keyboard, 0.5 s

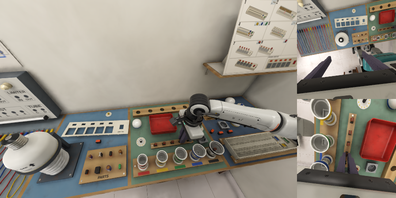R 172 510 242, 0 100 1, -15 -1 99, 9. L -368 99 79, 0 100 0, 99 0 10, 128. Base. Head -6 43. Camera 549, 0 68 73, 100 0 0

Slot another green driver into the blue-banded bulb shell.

R> d1 r30 s2 x9
